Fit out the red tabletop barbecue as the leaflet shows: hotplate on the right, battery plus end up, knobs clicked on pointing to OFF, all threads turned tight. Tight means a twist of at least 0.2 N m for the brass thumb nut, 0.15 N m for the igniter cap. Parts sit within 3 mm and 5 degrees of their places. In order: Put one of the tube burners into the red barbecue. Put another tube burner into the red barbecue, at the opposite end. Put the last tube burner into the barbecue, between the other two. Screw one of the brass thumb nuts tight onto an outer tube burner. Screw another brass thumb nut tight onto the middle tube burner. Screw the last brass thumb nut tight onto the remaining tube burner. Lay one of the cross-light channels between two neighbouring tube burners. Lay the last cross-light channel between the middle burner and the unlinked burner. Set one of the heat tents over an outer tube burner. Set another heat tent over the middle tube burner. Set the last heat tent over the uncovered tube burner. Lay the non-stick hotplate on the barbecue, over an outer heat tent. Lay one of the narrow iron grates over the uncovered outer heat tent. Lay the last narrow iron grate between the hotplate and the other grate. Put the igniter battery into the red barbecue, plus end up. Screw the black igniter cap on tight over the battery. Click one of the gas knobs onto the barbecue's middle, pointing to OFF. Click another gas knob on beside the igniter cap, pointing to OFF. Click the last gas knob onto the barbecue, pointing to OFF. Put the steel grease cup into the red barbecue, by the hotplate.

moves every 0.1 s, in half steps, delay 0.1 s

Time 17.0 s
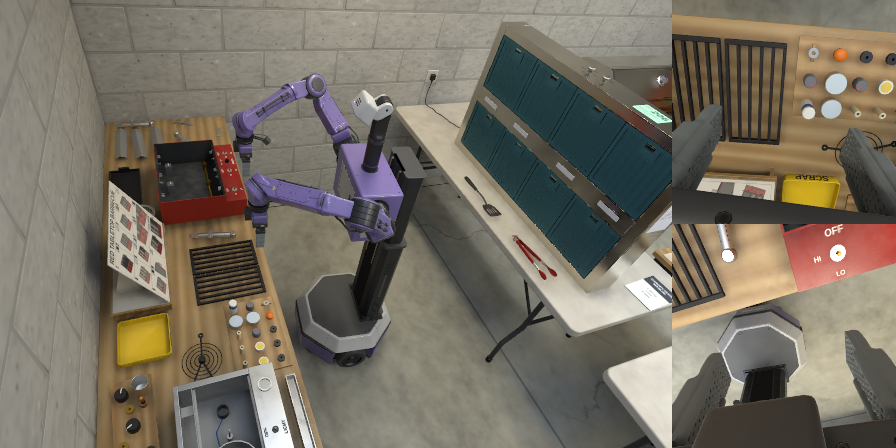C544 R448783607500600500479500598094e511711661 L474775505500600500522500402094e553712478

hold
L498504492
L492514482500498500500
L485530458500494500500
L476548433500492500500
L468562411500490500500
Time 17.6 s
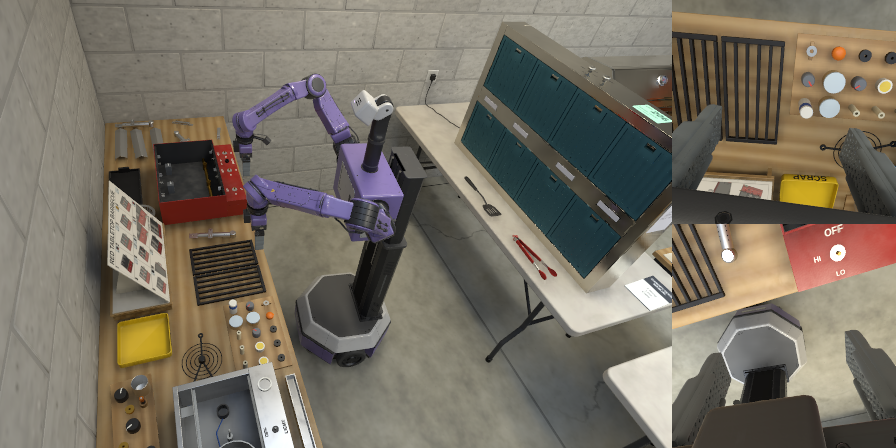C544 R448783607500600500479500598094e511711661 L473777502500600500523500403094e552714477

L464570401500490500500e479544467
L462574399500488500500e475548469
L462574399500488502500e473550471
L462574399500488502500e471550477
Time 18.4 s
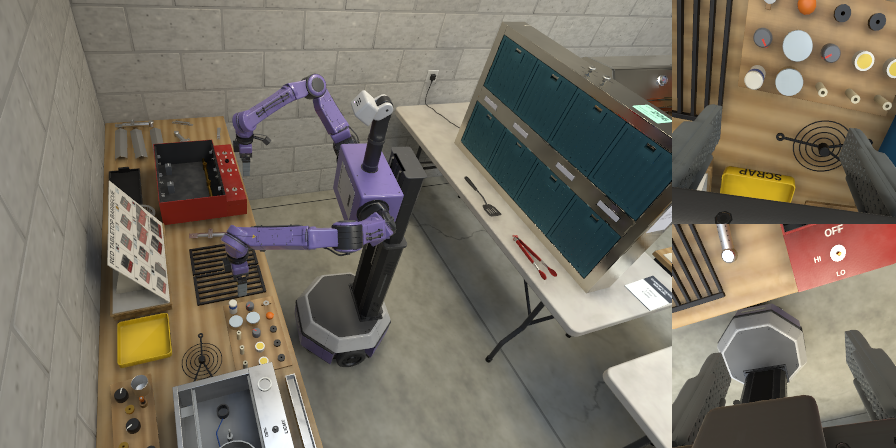C544 R448783607500600500479500598094e511711661 L461801469501600500535500406094e543729468

L494548488
L498526498
hold
hold
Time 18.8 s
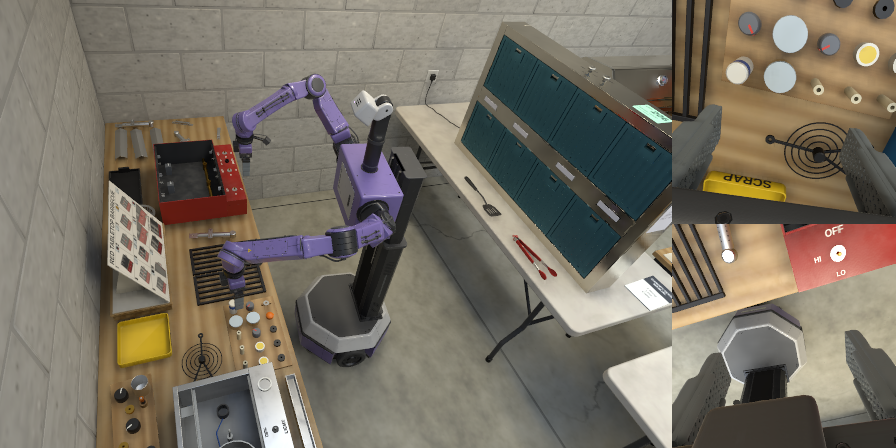C544 R448783607500600500479500598094e511711661 L459811465500600500537500407094e540734467

L500500500
hold
hold
B500500497
B498500488
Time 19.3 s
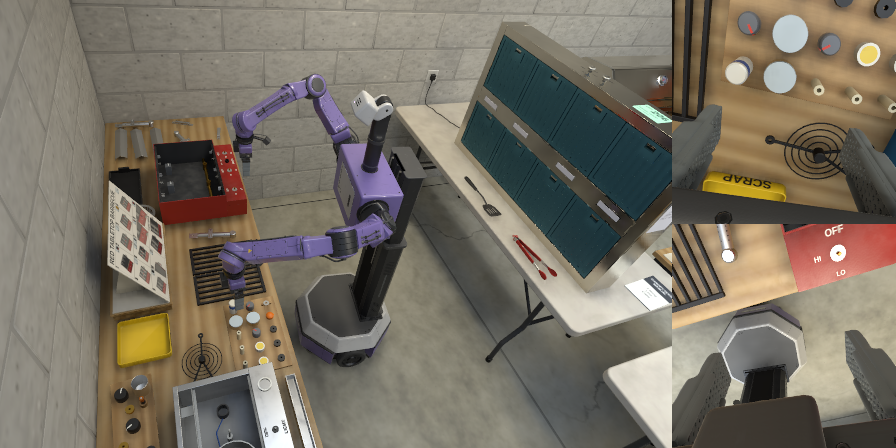C544 R448783607500600500479500598094e511711661 L459811465500600500537500407094e540734467

B496500475
R502500504 L500498504 B494500461
B493500449
L498498506 B492500439
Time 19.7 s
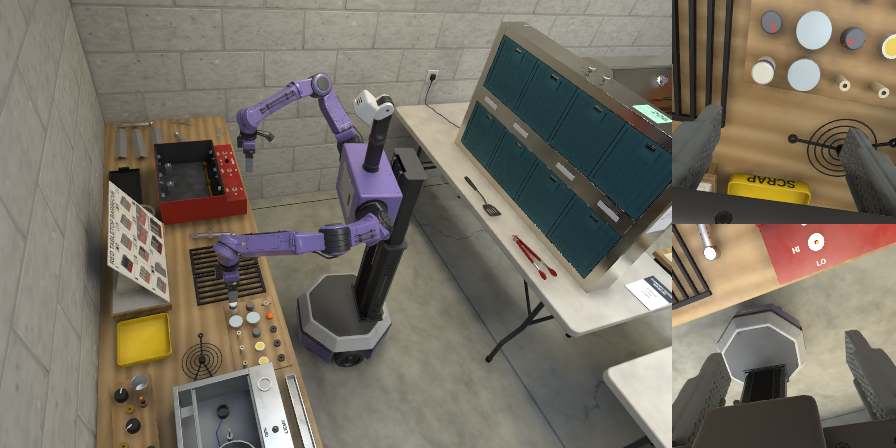C544 R452783617500600500486500599094e516711665 L452812475500600501530501405094e535734470

B491501430
R500500502 B489501423
B488501418
L502498502 B488501416
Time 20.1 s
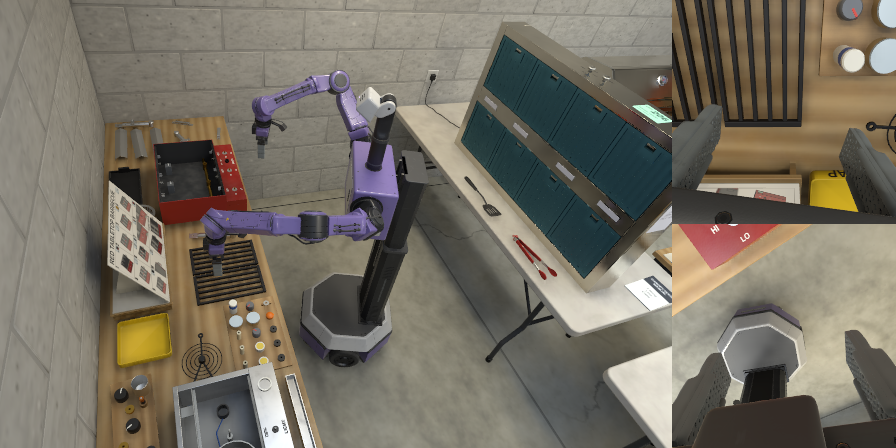C544 R465783643500600500506500600094e537711677 L437812504500600500511500401094e518734482

R504498502 B488501415
B488501417
B489501421
R500498498 B490501426
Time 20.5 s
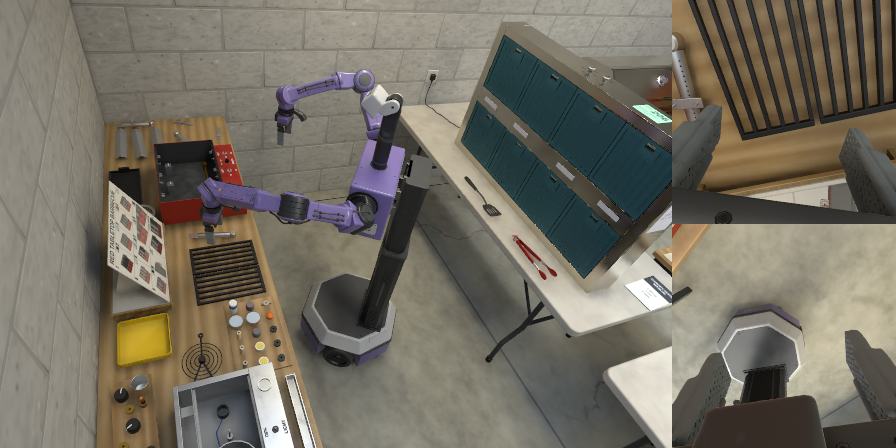C544 R487783670500600500529500596094e565711686 L428811541500600500488500401094e501734501

B491501434
L500500498 B492501443
B493500455
R498500496 L500500496 B495500467
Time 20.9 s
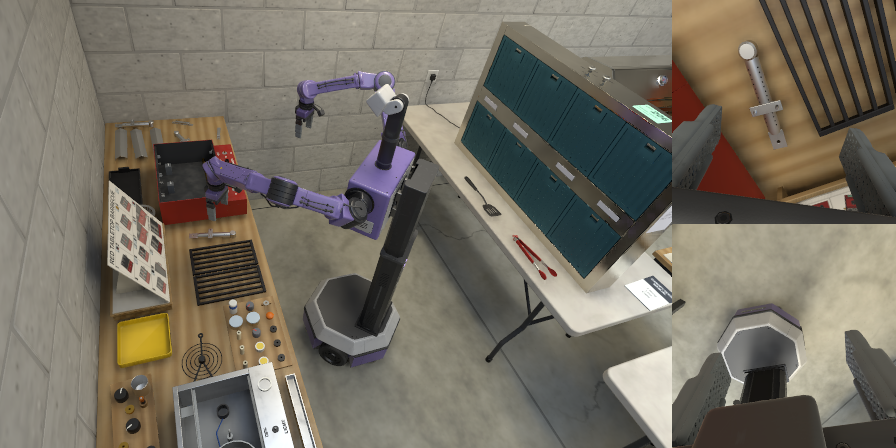C544 R508783686500600500545500589094e588711688 L426811570500600500470500405094e491734518

B497500480
R496500496 L498502496 B500500491
L498502496 B505500496
B513500494
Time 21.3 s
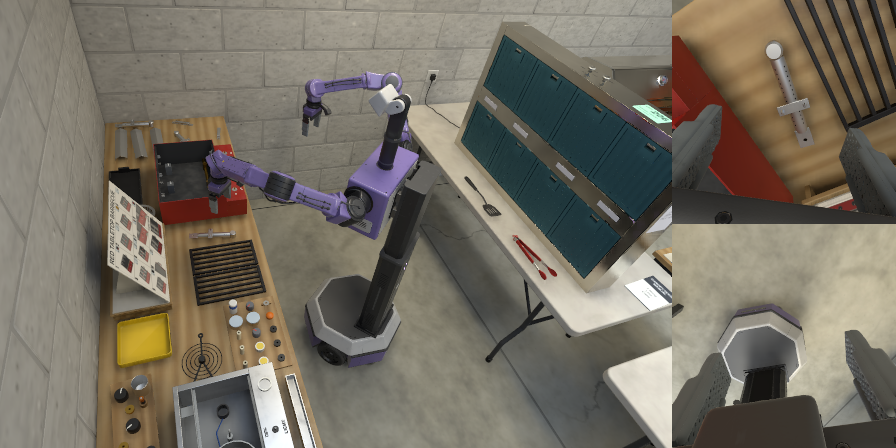C544 R514782690500600500550500587094e596711688 L427811577500600500465500406094e488734525

B522500489
B530500484
B538500480
B546499476
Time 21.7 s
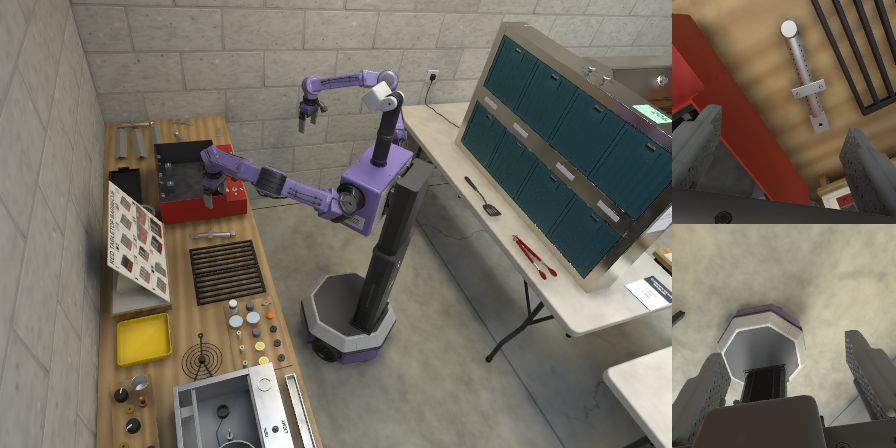C544 R509782697500600500552500585094e592711691 L419811587500600501463500407094e481734531

B553499472
L498502504 B559498470
B565498468
B570498466
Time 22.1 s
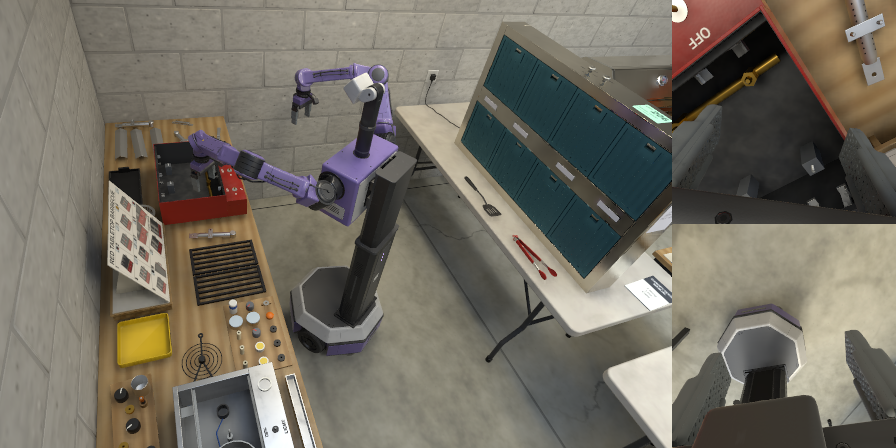C544 R500782714500600500559500581094e583711702 L401811612500600501455500410094e460734550

B573498465
B575498463
B577497461
B578497461
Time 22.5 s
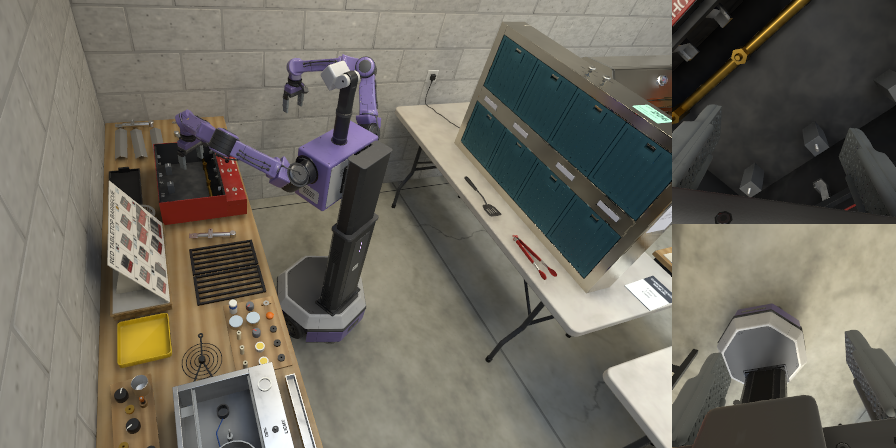C544 R489782739500600500566500575094e571711718 L381812647500600500447500415094e434734579

R502500502 B578497461
B576497463
B574497464
B571498466
